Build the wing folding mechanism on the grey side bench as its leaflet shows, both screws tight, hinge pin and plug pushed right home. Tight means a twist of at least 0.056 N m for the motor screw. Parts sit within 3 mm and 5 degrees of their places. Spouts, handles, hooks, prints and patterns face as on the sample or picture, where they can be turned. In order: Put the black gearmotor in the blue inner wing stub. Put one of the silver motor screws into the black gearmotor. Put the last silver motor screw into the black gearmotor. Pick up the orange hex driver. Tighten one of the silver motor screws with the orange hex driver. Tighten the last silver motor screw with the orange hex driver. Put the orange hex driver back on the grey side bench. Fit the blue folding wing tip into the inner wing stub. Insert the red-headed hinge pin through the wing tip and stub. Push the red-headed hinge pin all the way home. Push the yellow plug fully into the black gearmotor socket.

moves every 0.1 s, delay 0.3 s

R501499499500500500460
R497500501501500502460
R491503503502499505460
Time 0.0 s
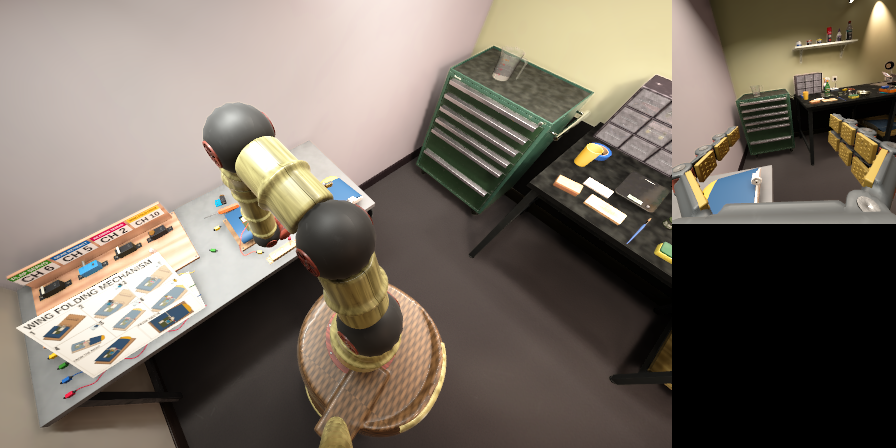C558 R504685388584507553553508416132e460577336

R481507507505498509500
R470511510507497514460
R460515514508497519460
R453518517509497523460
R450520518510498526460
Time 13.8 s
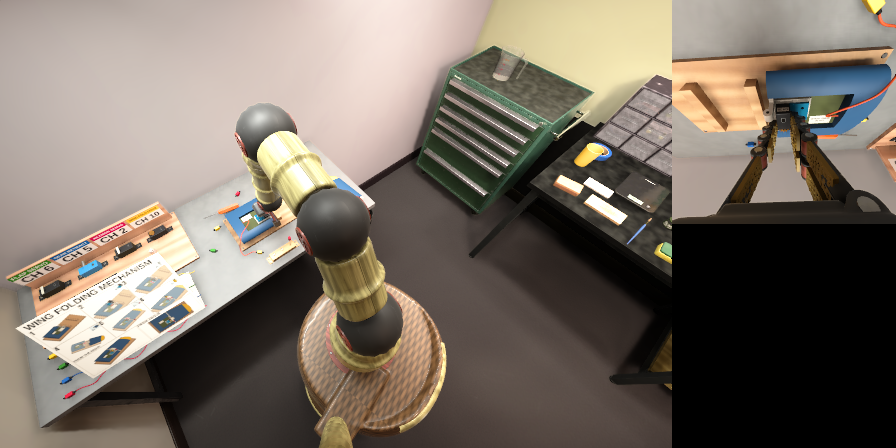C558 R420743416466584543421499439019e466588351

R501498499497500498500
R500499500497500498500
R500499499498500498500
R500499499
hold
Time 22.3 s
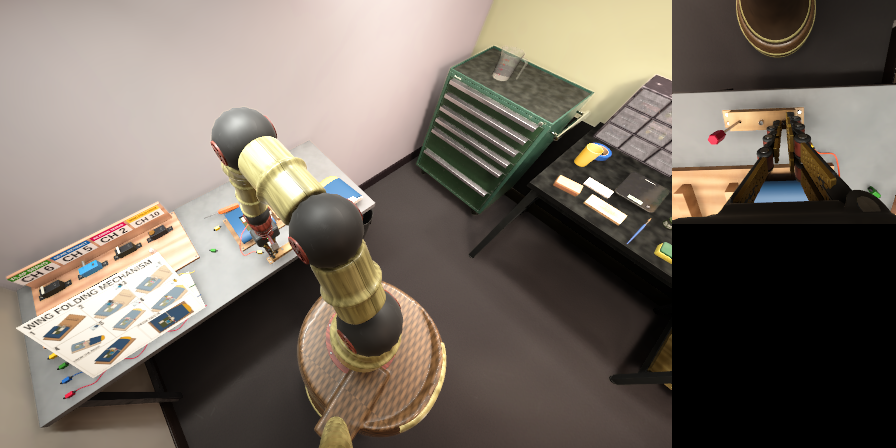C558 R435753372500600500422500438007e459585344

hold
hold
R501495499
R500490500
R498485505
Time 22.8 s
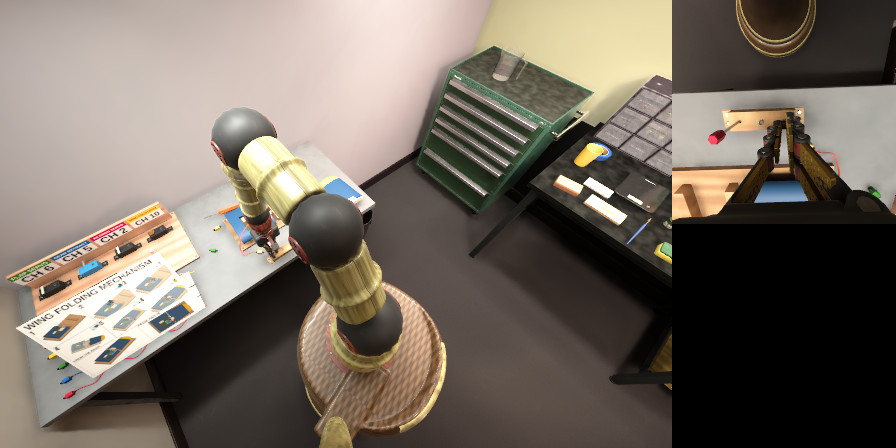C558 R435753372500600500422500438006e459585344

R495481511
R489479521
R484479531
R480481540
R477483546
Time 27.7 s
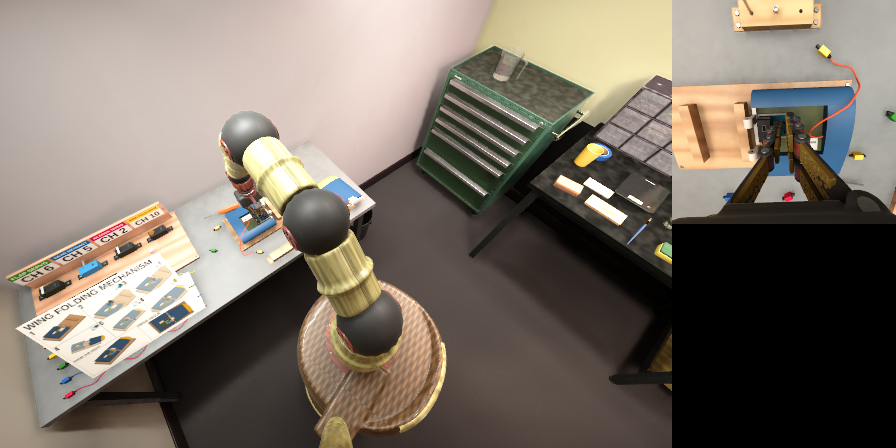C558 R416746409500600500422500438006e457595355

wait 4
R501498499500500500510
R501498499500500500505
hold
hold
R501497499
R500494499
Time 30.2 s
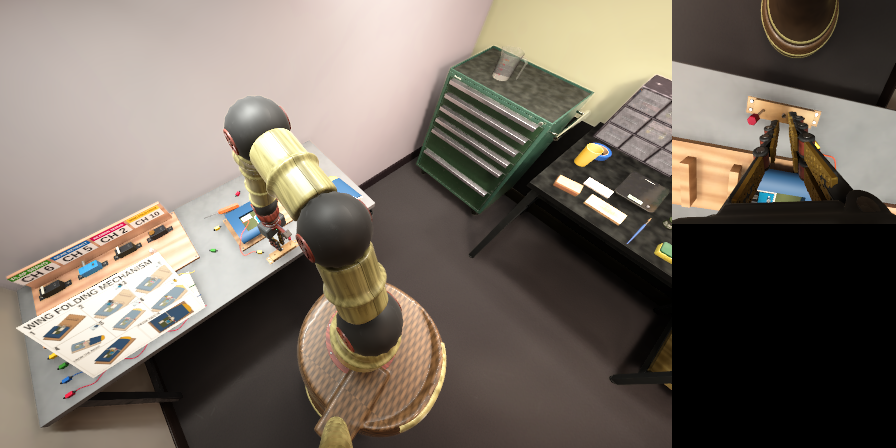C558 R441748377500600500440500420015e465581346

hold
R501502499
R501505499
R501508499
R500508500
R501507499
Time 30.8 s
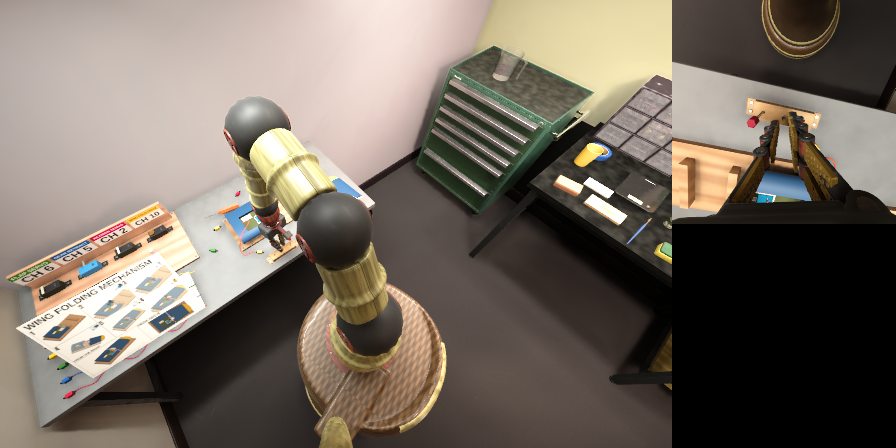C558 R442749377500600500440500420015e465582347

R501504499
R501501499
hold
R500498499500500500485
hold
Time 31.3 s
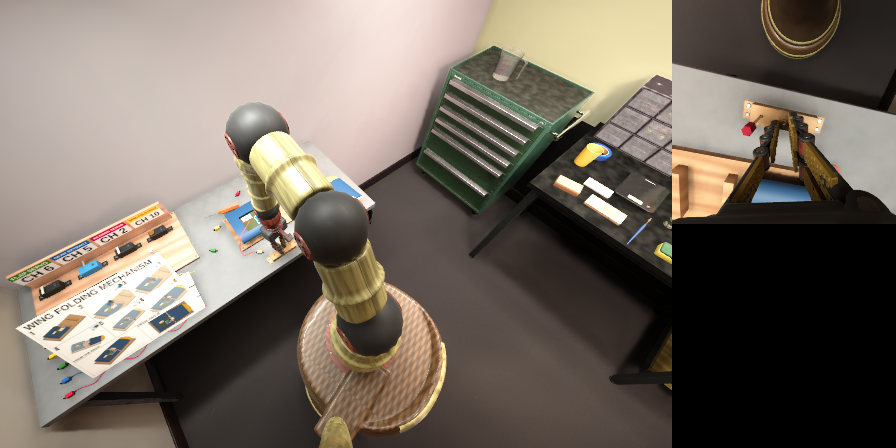C558 R442753377500600500440500420015e464585348

hold
hold
hold
hold
hold
hold
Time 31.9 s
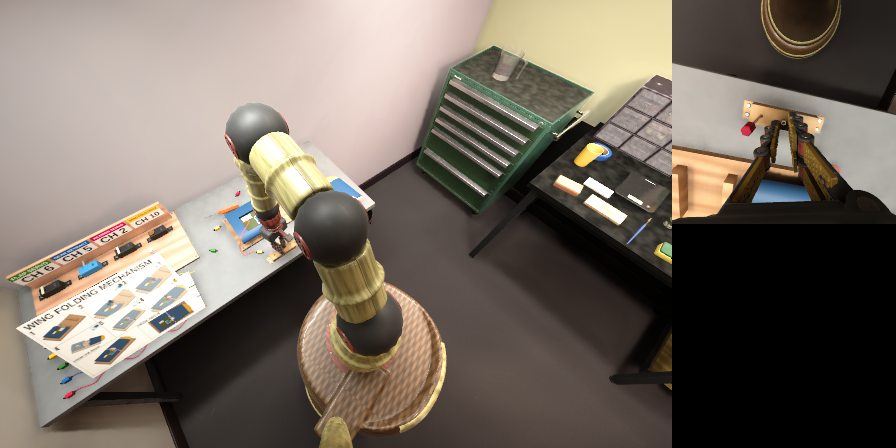C558 R442753377500600500440500420008e464585348

hold
hold
hold
hold
R501495499
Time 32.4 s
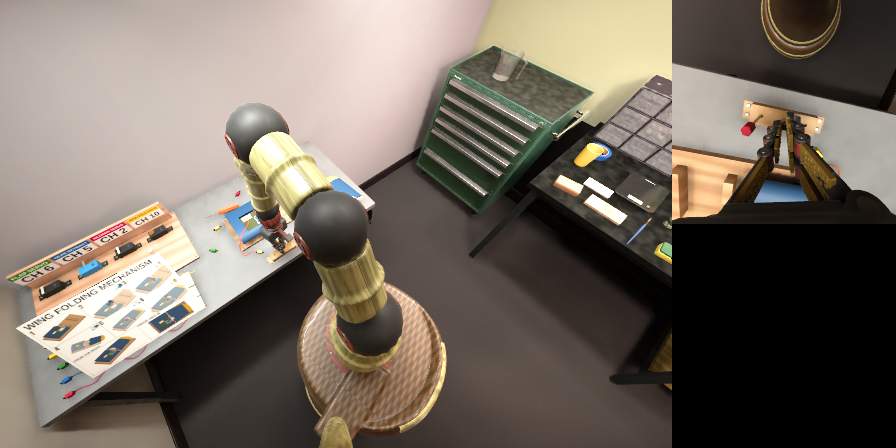C558 R442753377500600500440500420006e464585348

R500490500
R496484505500501500500
R490481512500503500500
R482480522500505500500
R475480530500506500500
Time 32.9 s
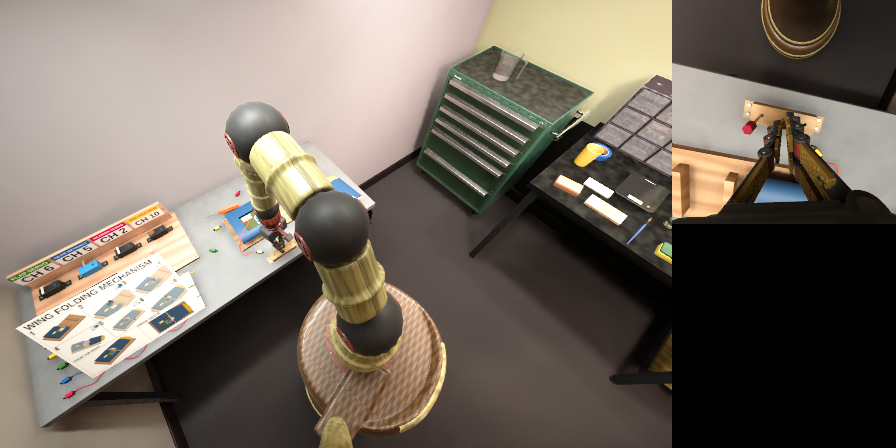C558 R441751377500600500440500420005e464583347

R469481538500508500500
R465483543500509500500
R464486543500509500500
R466488540501509501500
R473491533501507501500
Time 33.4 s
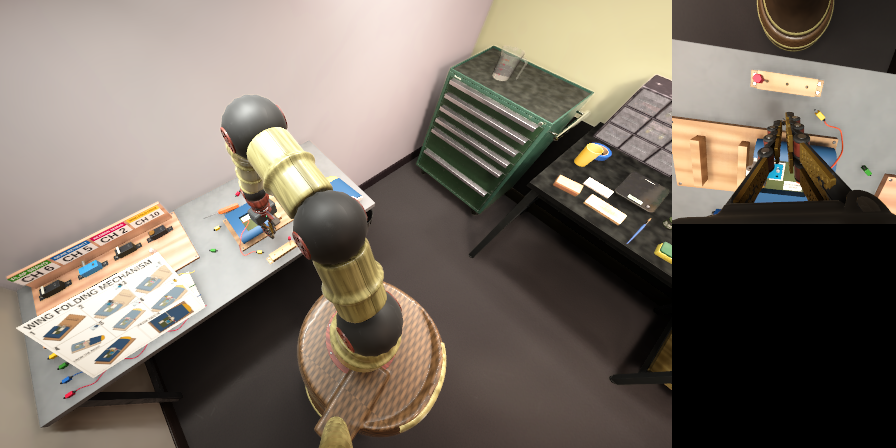C558 R428741394500600499431500427005e462584350

R480495525501505501500
R488499514501504501500
R494501506
R498500502
R500499500
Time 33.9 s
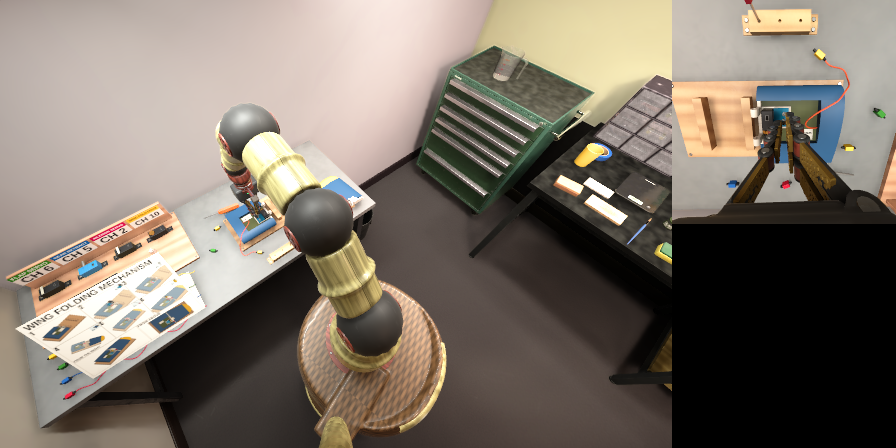C558 R413737412500600499422500437005e458592354

hold
hold
hold
R500499499
R500501499
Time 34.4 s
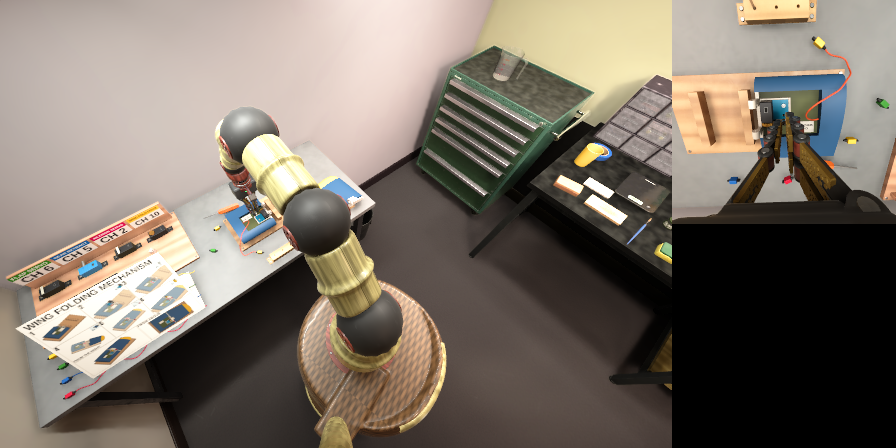C558 R412738413500600500422500438005e457593355

R501503499
R501505498
R501506498
R501506499
R501504499
R501502499
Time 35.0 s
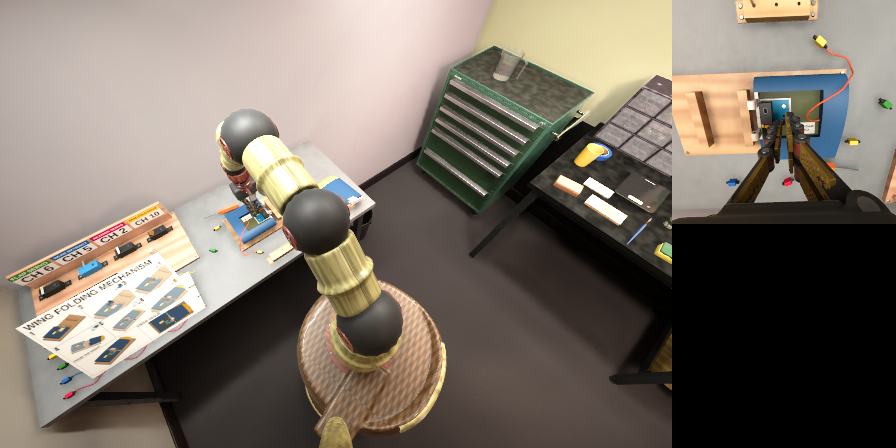C558 R412740413500600500422500438005e457595355

hold
hold
hold
hold
hold
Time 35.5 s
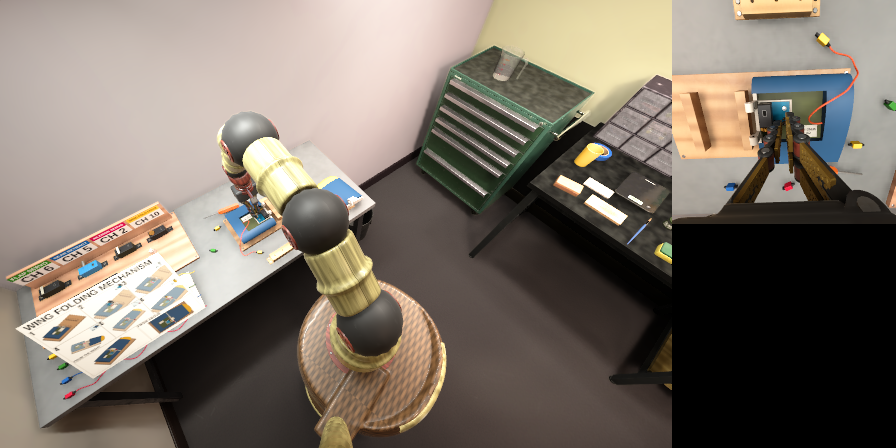C558 R413743413500600500422500438005e456596356

hold
R500498498
R500499498
R500501499
R501502499
R501502499
R501501499
R500502498
R500502498
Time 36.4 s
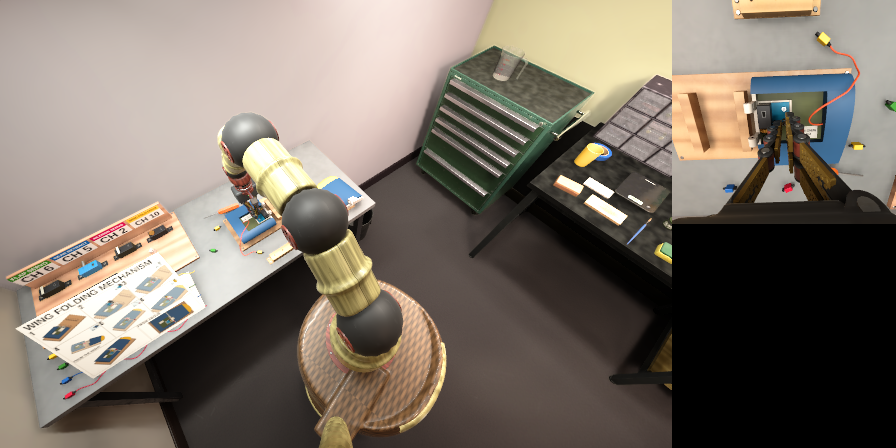C558 R413744413500600500422500438005e456597356

R500498499
hold
hold
hold
hold
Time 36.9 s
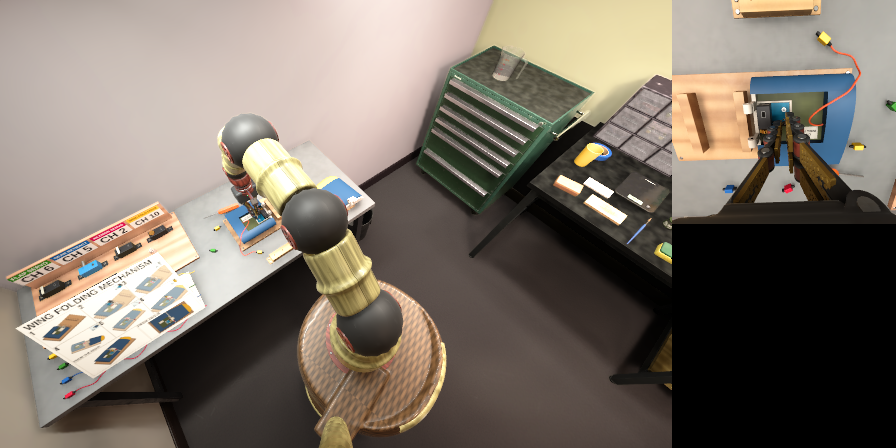C558 R412744413500600500422500438005e456597356

hold
R501498498
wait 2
R500500499
R500502499
R500498499
hold
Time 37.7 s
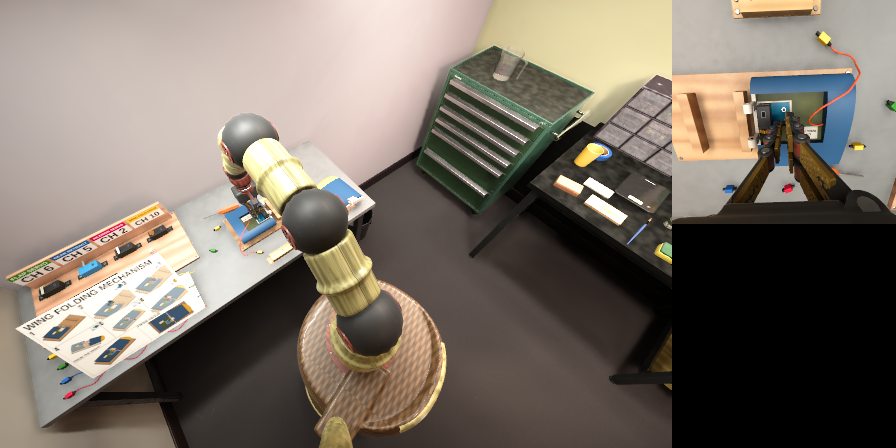C558 R412744413500600500422500438005e456597356

hold
hold
hold
hold
hold
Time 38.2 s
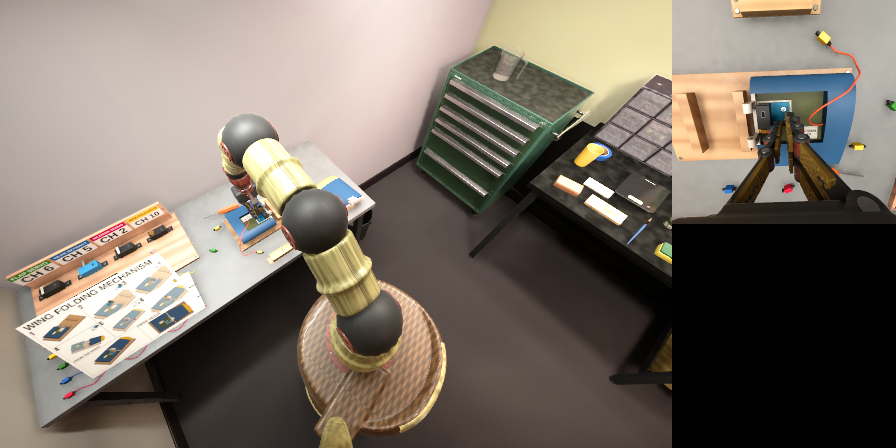C558 R412744413500600500422500438005e456597356

hold
hold
R500500499
R501502499
R501502499
R501500499
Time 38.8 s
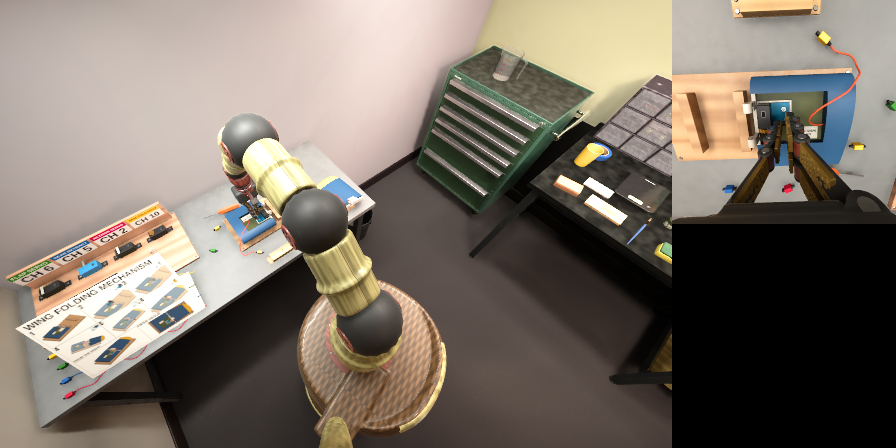C558 R412745413500600500422500438005e456597356

R501500499
R500500499
R501500500
R501498499
hold
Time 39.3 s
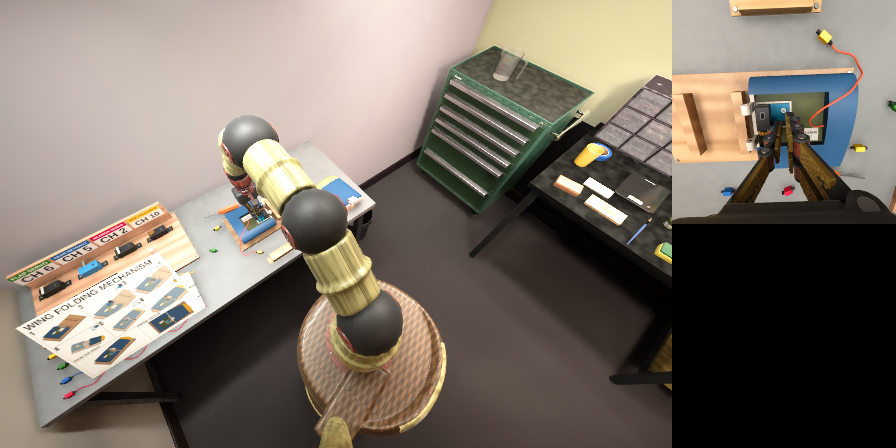C558 R412746413500600500422499438005e456598357

hold
hold
hold
hold
R501498500500500499510
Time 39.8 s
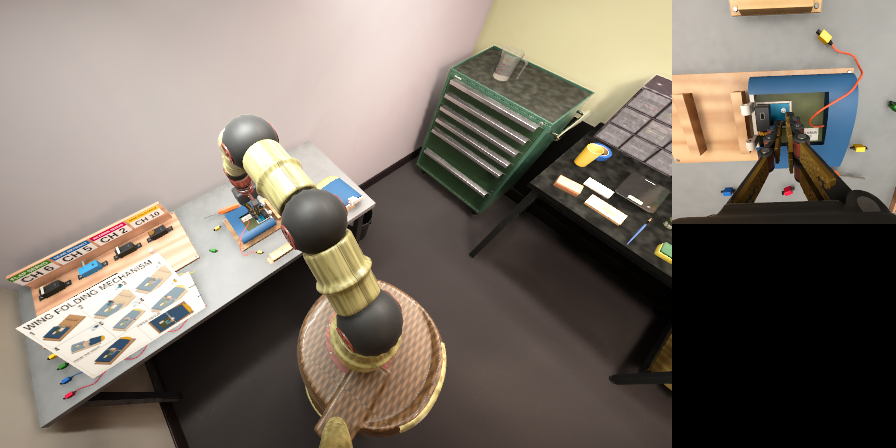C558 R412746413499600500422499438005e456598357

R501498500500500499504
hold
hold
R500496499
R500492498
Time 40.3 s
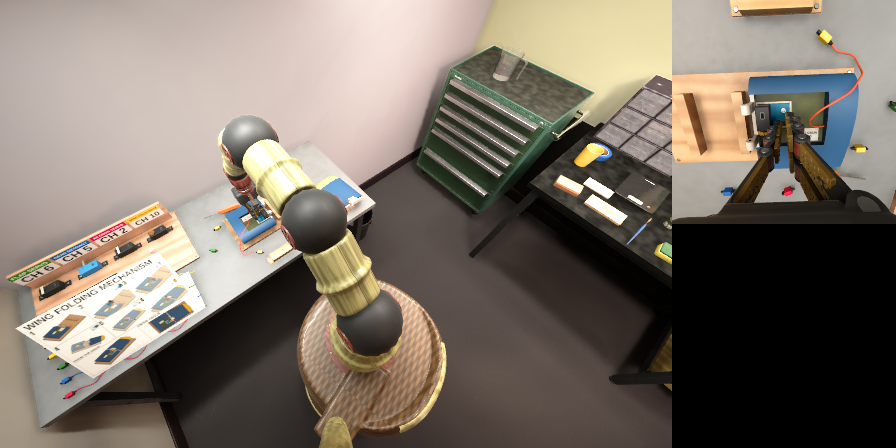C558 R412746413500600500422500438010e456598357

R499481497500500501500
R499468497
R500458497
R500455497
R500460498
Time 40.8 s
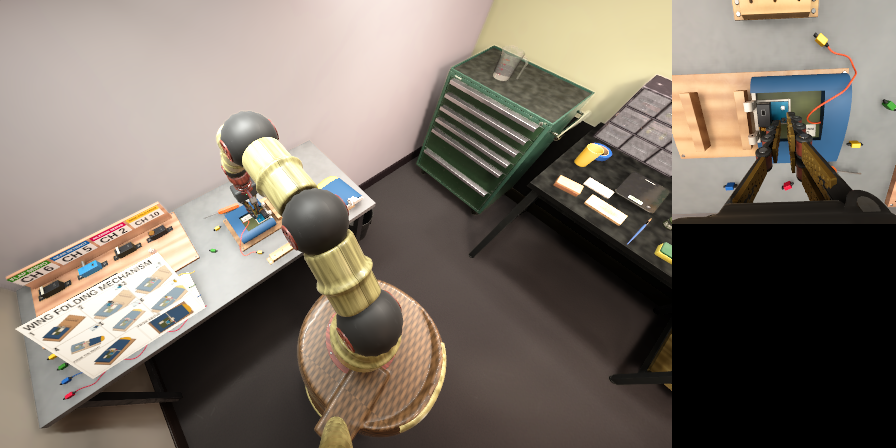C558 R412738412499600500422499438010e457593354

R500470499
R500482499
R500492499
hold
hold
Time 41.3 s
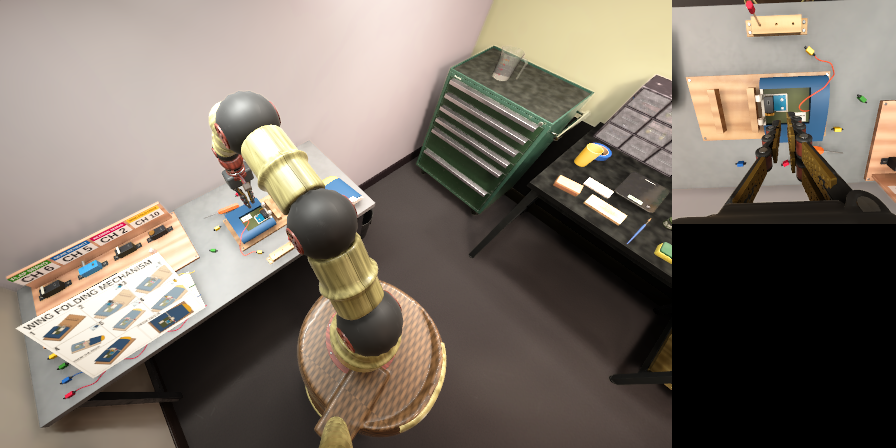C558 R411721413499600500422499438010e460581350

hold
B502499500
R501498498 B507498500
B515496500
B521494500
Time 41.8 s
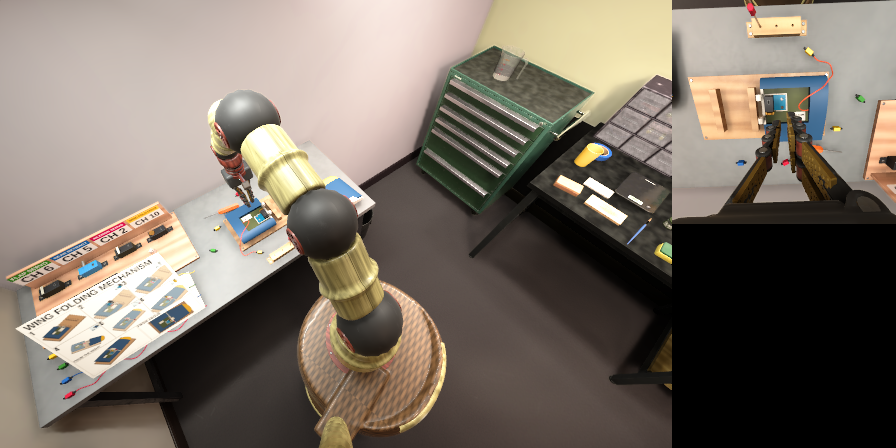C558 R412720413499600500422499438010e460581350

B525493500
B527493500
B525493500
B520494500
B514496500
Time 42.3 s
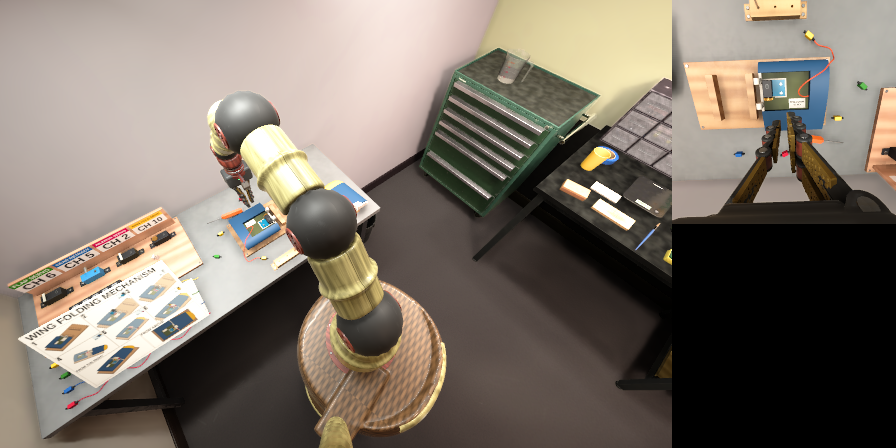C558 R411721413500600500422499438010e460582350

B507498500
hold
hold
hold
hold
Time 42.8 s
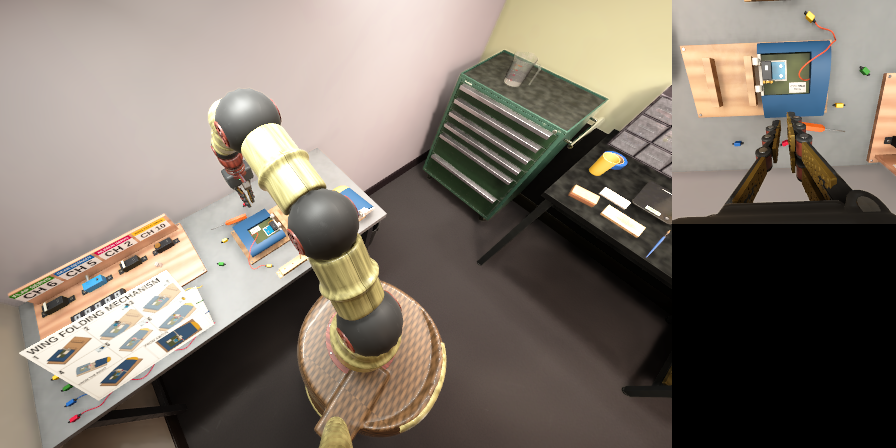C558 R412720412499600500422499438010e461580349

R496502500500505500530
R492505499500512500500
R486510497499522499500
R481515497499530499500
R475520497499537498500
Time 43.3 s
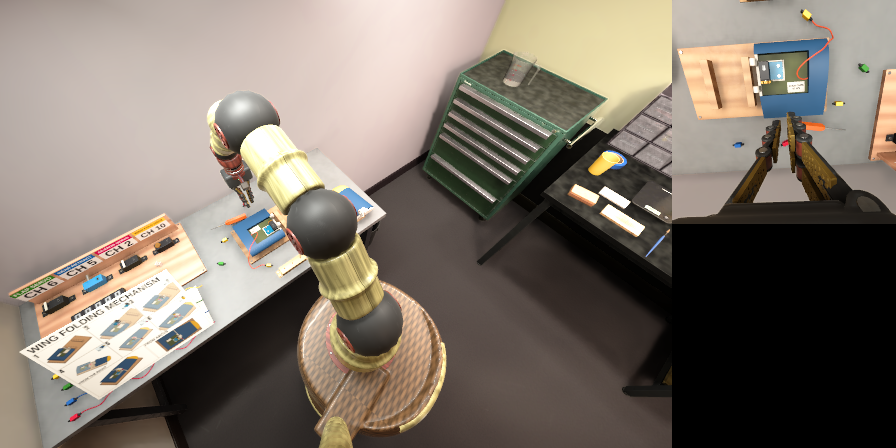C558 R410722412500600500417499445010e459582350

R471522498500543498500
R470524497500546498500
R469523497500546498500
R470523497500546498500
R471523497501545498500
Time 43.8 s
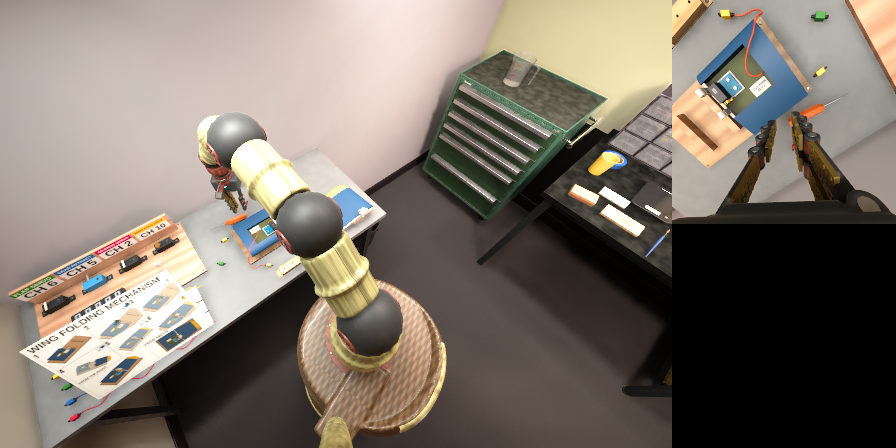C558 R396734412503600497401503514034e449597352

R475521497501540498500
R479516497501534499500
R485511498501525499500
R491506499501516500500
R496502499500508500500
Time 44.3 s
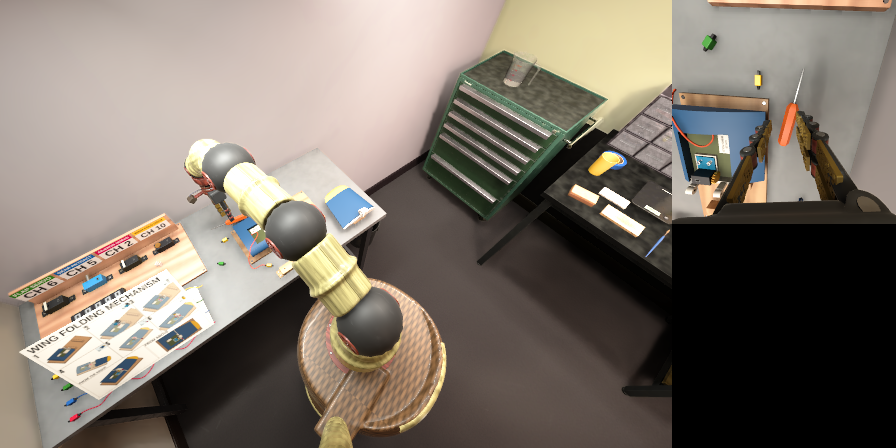C558 R381746410505600494440507580040e440616353

hold
hold
hold
hold
hold
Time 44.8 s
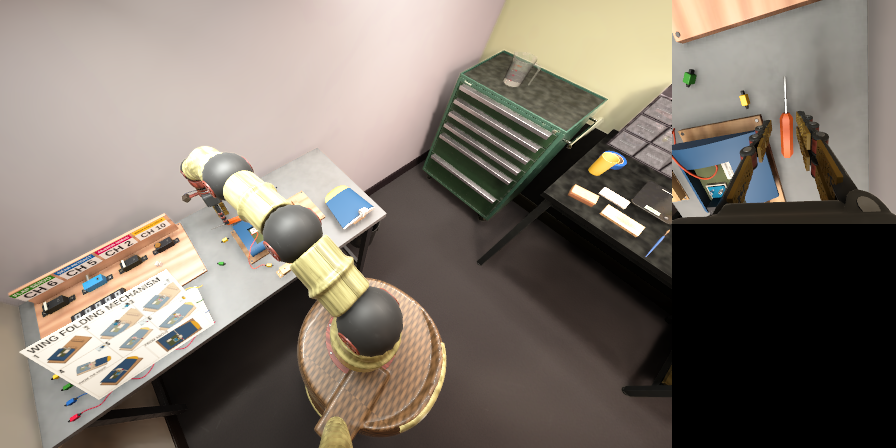C558 R378748410505600494453508588040e438620353

hold
R502498500
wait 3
R501502499502500501500
R501506499503500503500
R502510498503500503500
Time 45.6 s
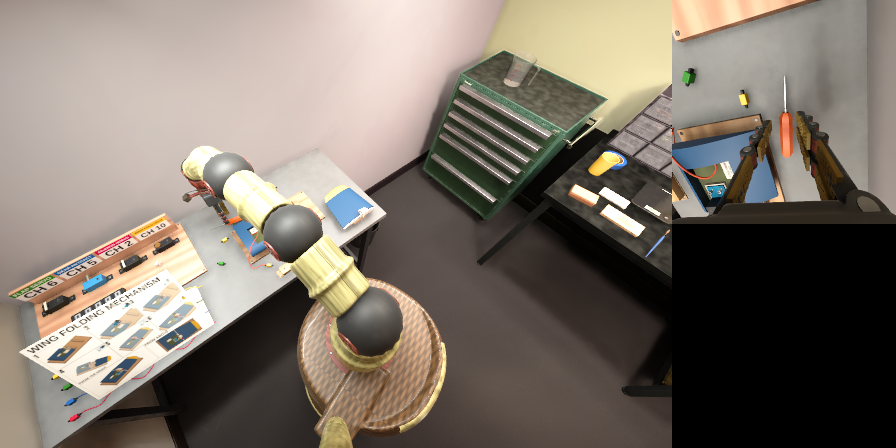C558 R378748411505600494453507588040e439620353

R502513499503500503500
R501514499502500502500
R501513499502501501500
R501510499
R502505499
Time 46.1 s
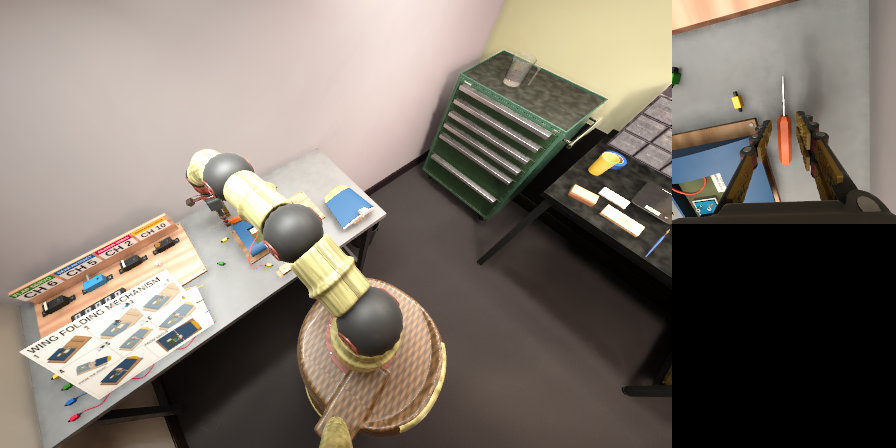C558 R378755411500600499453501588040e439621353

hold
hold
hold
R501498499500500501460
hold
hold
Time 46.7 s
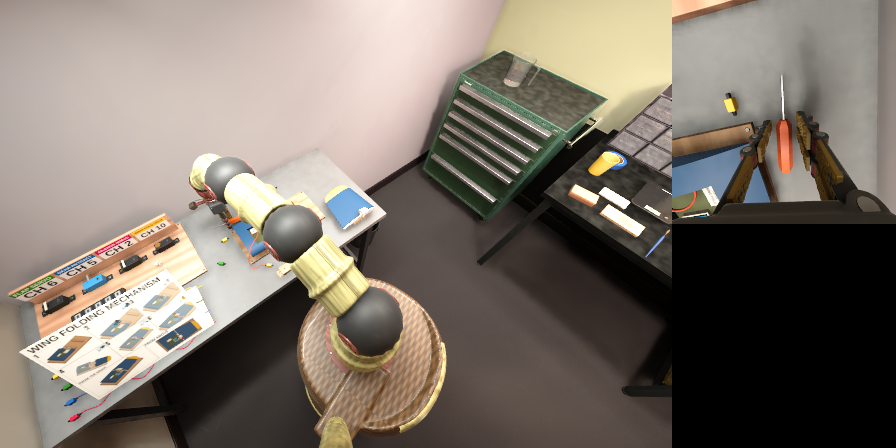C558 R379758411500600500453500588040e439623353

hold
hold
hold
hold
hold
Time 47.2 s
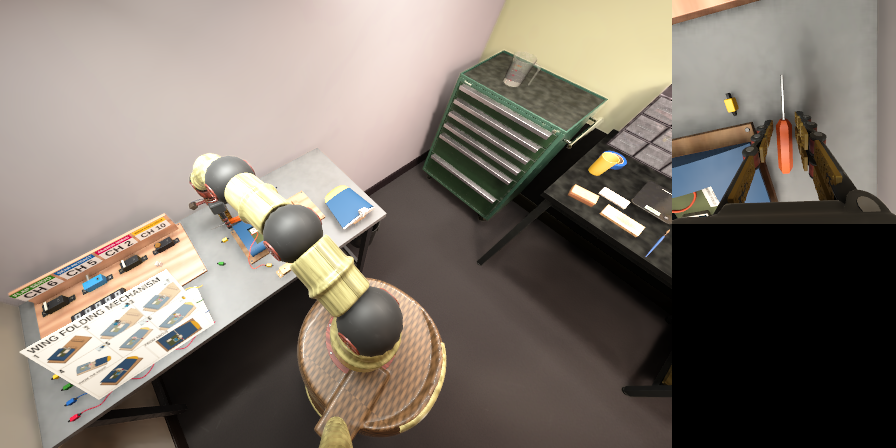C558 R379758411499600500453499588028e439623353

hold
hold
hold
hold
R501493499
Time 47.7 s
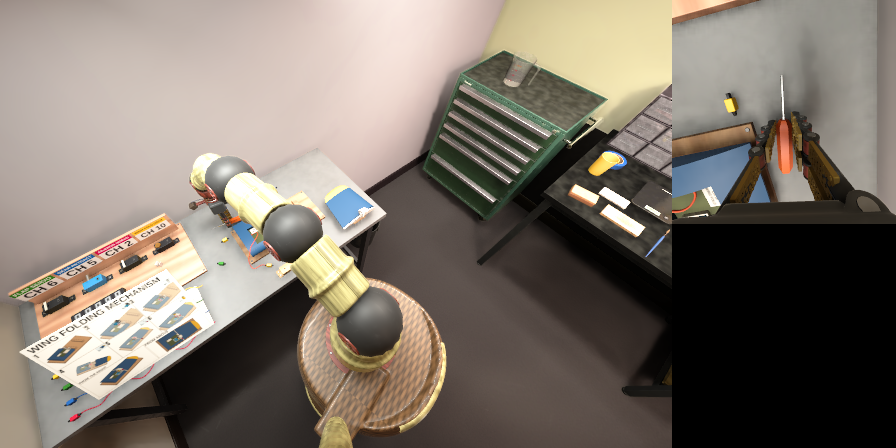C558 R379758411499600500453499588024e439622353

R502486499
R506478502501499499500
R514474504502499497500
R525471508504499495500
R536472512505498492500
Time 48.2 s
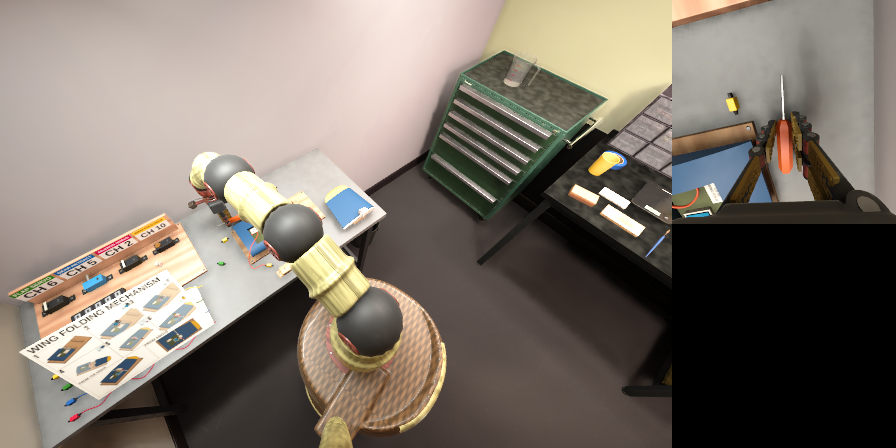C558 R379755411499600500453499588023e440618352

R546476516507497489500
R553480519509497487500
R557483519510497485500
R559484518510496484500
R560488517511496482500
